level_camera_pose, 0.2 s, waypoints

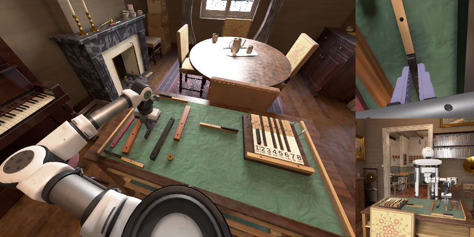R -144 529 425, -1 100 0, 96 1 -27, 12. Base. Head -1 47. Camera 572, 0 74 68, 100 0 0
R464632356499600500596501473012 B500500500 E500500

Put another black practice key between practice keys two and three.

R464632356499600500596501473000 E501499
